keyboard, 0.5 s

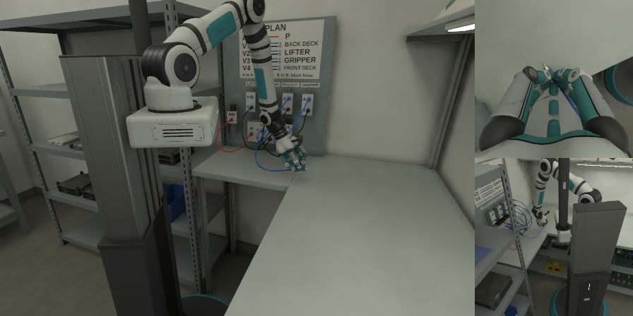R 254 453 1015, 49 85 -19, -79 53 31, 11, tips 0 -13 146, 12 -4 146, 9 10 147, -8 11 147, -12 -4 147. Base. Camera 530, -1 37 93, 100 2 0

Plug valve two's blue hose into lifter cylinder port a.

> x11 thumb 0 1 0 middle -1 0 -1
